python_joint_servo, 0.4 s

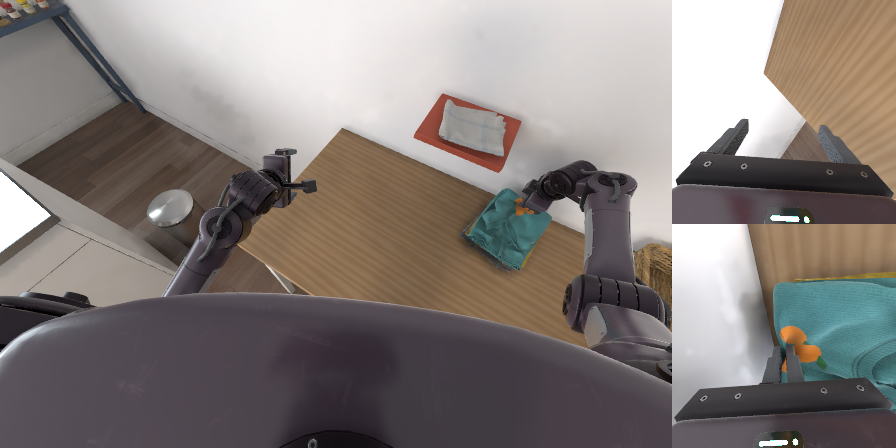R joints 31 37 2 48 -46 -55 -31, 596 -558 80, 30 -19 -93, -79 49 -36, 6. L joints -9 24 -15 130 -7 -66 124, 509 161 238, 76 -8 -64, -64 0 -77, 100. Torso joints 811. Base. Camera 119 5 722, 46 5 -88, 10 -99 0
right.servo_j([0.547, 0.649, 0.042, 0.843, -0.801, -0.953, -0.542])
right.gripper.move(0.006)
left.servo_j([-0.153, 0.411, -0.258, 2.261, -0.124, -1.144, 2.169])
left.gripper.move(0.100)
torso.move(0.811)
base.move(0.000, 0.000, 0.000)

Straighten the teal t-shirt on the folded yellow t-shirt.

right.servo_j([0.522, 0.657, 0.035, 0.882, -0.781, -0.938, -0.534])
right.gripper.move(0.036)
base.move(0.000, 0.000, 0.001)
